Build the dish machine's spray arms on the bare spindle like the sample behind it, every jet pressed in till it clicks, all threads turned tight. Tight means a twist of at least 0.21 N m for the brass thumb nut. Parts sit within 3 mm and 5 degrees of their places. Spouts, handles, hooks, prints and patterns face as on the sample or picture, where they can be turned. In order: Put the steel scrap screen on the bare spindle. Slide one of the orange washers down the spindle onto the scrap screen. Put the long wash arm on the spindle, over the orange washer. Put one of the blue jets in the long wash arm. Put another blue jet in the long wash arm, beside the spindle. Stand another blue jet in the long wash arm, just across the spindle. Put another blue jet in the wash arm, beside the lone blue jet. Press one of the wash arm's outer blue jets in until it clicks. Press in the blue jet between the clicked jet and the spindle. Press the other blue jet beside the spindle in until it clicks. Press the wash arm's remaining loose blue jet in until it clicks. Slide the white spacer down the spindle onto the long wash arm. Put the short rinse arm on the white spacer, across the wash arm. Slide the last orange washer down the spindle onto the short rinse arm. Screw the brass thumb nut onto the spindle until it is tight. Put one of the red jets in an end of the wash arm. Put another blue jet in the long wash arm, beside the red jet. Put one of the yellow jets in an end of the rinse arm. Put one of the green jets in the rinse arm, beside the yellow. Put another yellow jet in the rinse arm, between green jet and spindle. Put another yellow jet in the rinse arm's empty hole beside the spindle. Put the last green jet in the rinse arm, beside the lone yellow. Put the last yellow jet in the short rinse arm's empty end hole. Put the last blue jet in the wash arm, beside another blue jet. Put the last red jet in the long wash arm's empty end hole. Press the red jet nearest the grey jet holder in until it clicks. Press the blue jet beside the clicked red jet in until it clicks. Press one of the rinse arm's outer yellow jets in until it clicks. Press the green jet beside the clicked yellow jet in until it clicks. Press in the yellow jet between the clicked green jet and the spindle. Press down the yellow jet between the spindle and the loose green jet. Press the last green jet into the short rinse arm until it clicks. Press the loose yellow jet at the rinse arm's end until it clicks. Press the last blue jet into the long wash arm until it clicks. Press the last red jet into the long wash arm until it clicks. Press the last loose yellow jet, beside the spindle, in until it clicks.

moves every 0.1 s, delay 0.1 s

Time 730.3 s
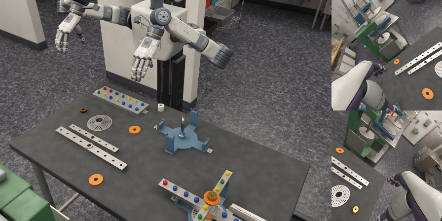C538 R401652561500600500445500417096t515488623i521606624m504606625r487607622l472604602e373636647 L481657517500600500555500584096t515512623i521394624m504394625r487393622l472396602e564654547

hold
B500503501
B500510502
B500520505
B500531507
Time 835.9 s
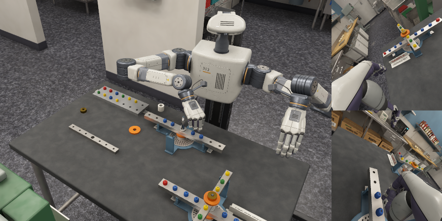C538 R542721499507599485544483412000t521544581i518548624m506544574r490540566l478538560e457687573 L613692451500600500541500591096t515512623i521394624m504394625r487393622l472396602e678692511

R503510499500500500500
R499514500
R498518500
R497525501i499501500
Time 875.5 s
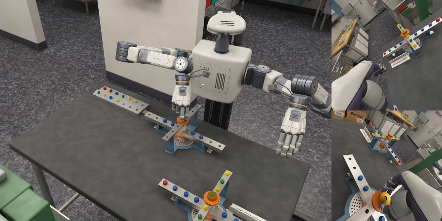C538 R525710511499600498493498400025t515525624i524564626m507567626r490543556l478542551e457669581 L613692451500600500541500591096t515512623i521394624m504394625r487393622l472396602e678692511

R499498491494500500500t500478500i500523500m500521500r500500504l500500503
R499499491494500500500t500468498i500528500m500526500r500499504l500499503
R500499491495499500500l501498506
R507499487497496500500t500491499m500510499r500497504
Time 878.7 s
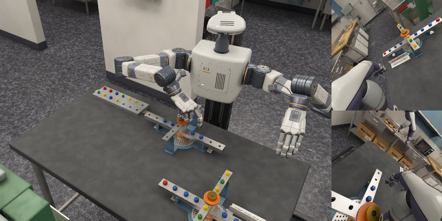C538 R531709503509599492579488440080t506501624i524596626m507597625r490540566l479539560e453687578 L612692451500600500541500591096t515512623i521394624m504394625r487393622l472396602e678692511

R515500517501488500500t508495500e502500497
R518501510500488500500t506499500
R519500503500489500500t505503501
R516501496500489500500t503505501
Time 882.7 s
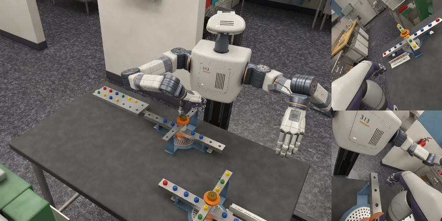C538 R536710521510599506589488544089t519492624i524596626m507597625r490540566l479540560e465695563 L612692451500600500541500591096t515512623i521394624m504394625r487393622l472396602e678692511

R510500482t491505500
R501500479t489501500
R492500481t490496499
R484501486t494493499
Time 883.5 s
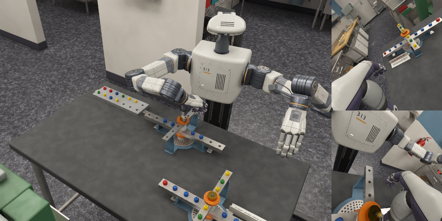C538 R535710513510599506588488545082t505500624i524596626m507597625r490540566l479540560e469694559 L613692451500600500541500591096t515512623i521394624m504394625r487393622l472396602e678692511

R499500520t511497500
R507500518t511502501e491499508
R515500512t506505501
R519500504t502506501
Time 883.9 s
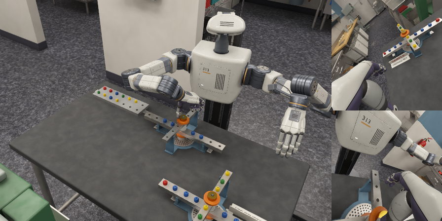C538 R533710520510599505589488545091t517490623i524596626m507597625r490540566l479540560e465695563 L612692451500600500541500591096t515512623i521394624m504394625r487393622l472396602e678692511

R519501496t500505501
R515500488t496505501
R508500482t492504501
R501501479
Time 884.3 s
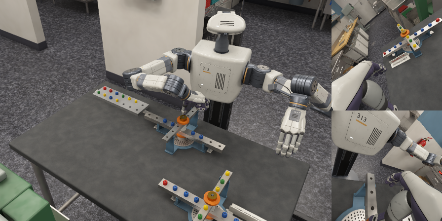C538 R539710520510599506589488544085t527497624i524596626m507597625r490540566l479540560e467694561 L612692451500600500541500591096t515512623i521394624m504394625r487393622l472396602e678692511

R492502480t486497500
R484502485t487492499
R476501491t489487498
R469501497t494481497
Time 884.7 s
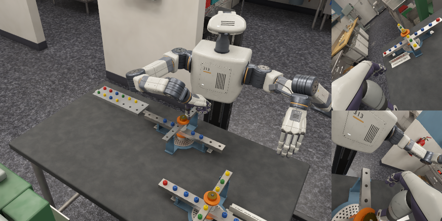C538 R539710514510599506589488545070t515511626i524596626m507597625r490540566l479540560e470694558 L613692451500600500541500591096t515512623i521394624m504394625r487393622l472396602e678692511

R471501500t501481497e487500511
R482501502t506487497
Rt506500500
Rt505505501
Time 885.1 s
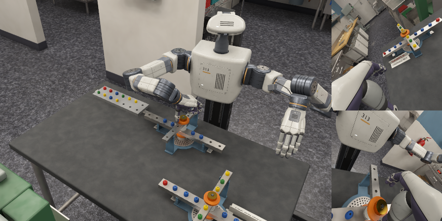C538 R529711514511599506589488545090t509491623i524596626m507597625r490540566l479540560e467694561 L612692451500600500541500591096t515512623i521394624m504394625r487393622l472396602e678692511

Rt504506502
hold
hold
R498500499499500501500t500513500i500489500m500488500
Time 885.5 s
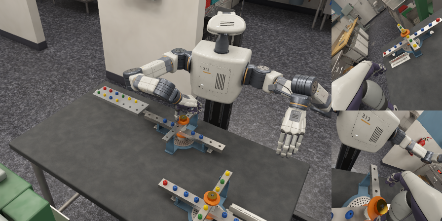C538 R529711514510599506589488545085t515496624i524596626m507597625r490540566l479540560e467694561 L613692451500600500541500591096t515512623i521394624m504394625r487393622l472396602e678692511

R497501498499500502500t500512500
R495501497498500504500t500511500i500490500m500488500
R494502497497500505500t500511500i500490500m500488500
R493501497497500506500t500511500i500489500m500489500
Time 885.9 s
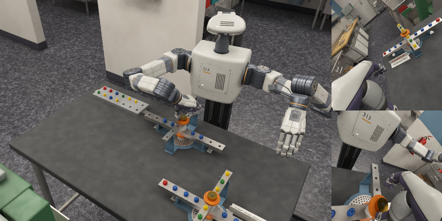C538 R528711513508600504589491545063t515507624i524586626m507585625r490540566l479540560e467694561 L613692451500600500541500591096t515512623i521394624m504394625r487393622l472396602e678692511

R493502497497500505500t500510500m500495500
R495502497498500504500t500503500m500497500
R496502498498500503500t500498500
Rt501509499i499493499m499493499r500500499l500500499
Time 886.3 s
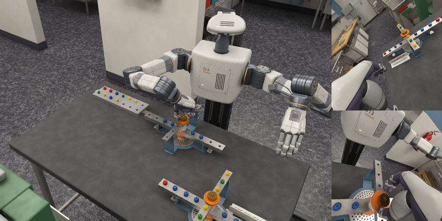C538 R526711512501600501589498545042t515518625i524575626m507576625r490540566l479540560e467692561 L613692451500600500541500591096t515512623i521394624m504394625r487393622l472396602e678692511

Rt500501500i500499500m500499500r501500500l500499500
Rt501513498i500494499m500495499r500500499l500500499
Rt500497500i501503500m500503500r500500501l500500501
hold
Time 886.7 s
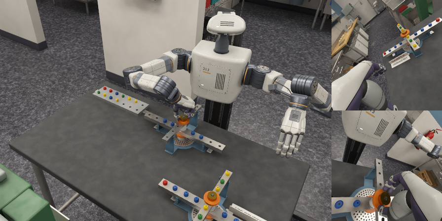C538 R525712512500600500589500545034t515522624i523572625m506572625r490540566l479539559e467692562 L613692451500600500541500591096t515512623i521394624m504394625r487393622l472396602e678692511

Rt499497501i500496501m500496501
Rt500499500i500496500m500496500
Ri500494500m500495500
Ri500493500m500495500
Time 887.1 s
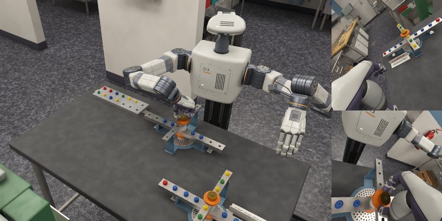C538 R525712512500600500589500545033t515521624i524569626m506570625r490540566l478539560e467692562 L613692451500600500541500591096t515512623i521394624m504394625r487393622l472396602e678692511

Ri500495500
Ri500494500m500498500
Rt500505500i499497499m500498499r500500499l501500499
Rt501512498i499494498m500495498r500500497l501500497
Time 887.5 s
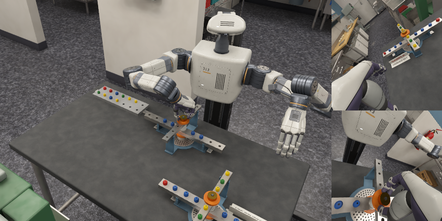C538 R525711512500600500589500545029t515521624i524565626m506566626r490540566l478539560e467692561 L613692451500600500541500591096t515512623i521394624m504394625r487393622l472396602e678692511

Rt501519495i498491496m500492496
Rt501519495i498490496m500491496r500500497
R499500499500509500500t502519495i498487496m499489496r500500497l501500497
R500500499500524500500t502515496i498489497m499491497r500500497
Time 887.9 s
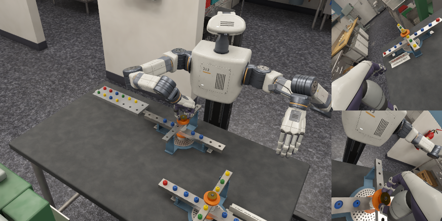C538 R525712512500600500589500545024t515526623i524564625m506565625r490540563l479539557e467692561 L613692451500600500541500591096t515512623i521394624m504394625r487393622l472396602e678692511

R500500499500538500500t501512498i499490498m499493498r500500497e475497524
R500500499500545500500t503515497m500492498r500500497l500500498
R500500499499546500500t505517496i498489497m500491497l500500498
R499500498499546500500t504518495m500489496r500501497l500500498
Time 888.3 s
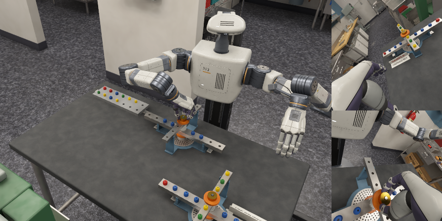C538 R525712512499600501600501507022t513526624i524562625m506566625r490540560l479539554e460691569 L612692451500600500541500591096t515512623i521394624m504394625r487393622l472396602e678692511

R499500498499546500500m499488495l500501498e480486529
R499500498500546500500t505518495
R498500497499547500500r499501499
R497500497499547500500
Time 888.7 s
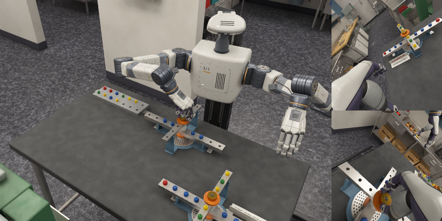C538 R526712512499600501587501451021t512527624i524560625m506566625r490541557l479540552e452687579 L613692451500600500541500591096t515512623i521394624m504394625r487393622l472396602e678692511

R497500497499547500500t509518495m499486495r500501499l500501499
R496500497499547500500e503473507
R496500497499547500500t513518495i497493497m500485494r500502499e508471501
R494500496499547501500t504517495i498493498m500481493e513471495
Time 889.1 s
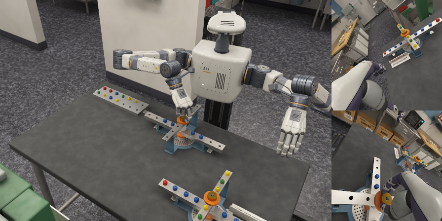C538 R527712512500600501546501411018t516530623i524558624m506568626r490541556l478541551e451679584 L613692451500600500541500591096t515512623i521394624m504394625r487393622l472396602e678692511

R492500496500548501500e518473488
R490500497500548501500t496507498m499479492e523473484
R489500498500548501500t496510496i499498499m499485495e526474481
R488500500500548501500t496508497e529476480
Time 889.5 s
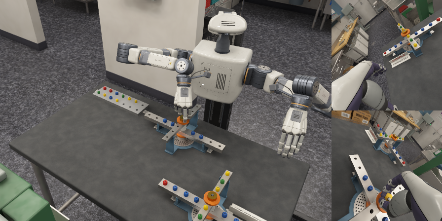C538 R528712511500600500491500400005t521538621i523551623m508567626r490543556l478541551e458669580 L614692451500600500541500591096t515512623i521394624m504394625r487393622l472396602e678692511

R489500503500540501500
R489500504500524502500
hold
R489501505m497484494
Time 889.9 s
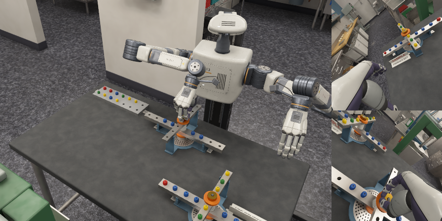C538 R528711510500600499446499416007t520537622i522550622m509568627r490543556l478541551e467662573 L614693450500600501541500591096t515512623i521394624m504394625r487393622l472396602e678692511

hold
Rt498507498m498488496
R489500505t499503499m500496499
Rt500499500i500501500m501501500
Rt500497500i500503500m501503500
R489501504501499500500t499495500i500505500m500504499
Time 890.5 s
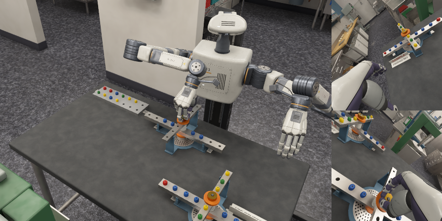C538 R528711510500600499445499416009t521537622i523551622m508570627r490543556l478541551e467662572 L613693451500600501541500591096t515512623i521394624m504394625r487393622l472396602e678692511

R489502503501485500500t497484502i500521502m499508498r500498504l500500503
R489502502501468500500t496486502i500526503m498507498r500499504l500499503
R489501501500457501500i500530503m498502499r500498507l501498506e467522525
R490502500500453500500t497496501i499525502m499497500l500499504e469526525
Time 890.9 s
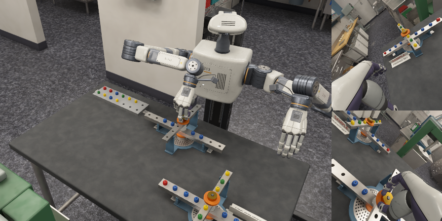C538 R527711511500600500462500408031t518524624i524562623m508578626r490541559l478541553e463665576 L614692451499600500541500591096t515512623i521394624m504394625r487393622l472396602e678692511

R498501500500452500500i500503501r500500504l500500503e475525521
R502499500500454500500i500493501r500500502l500500502
R502499500500469500500r500500502
Ri500494500
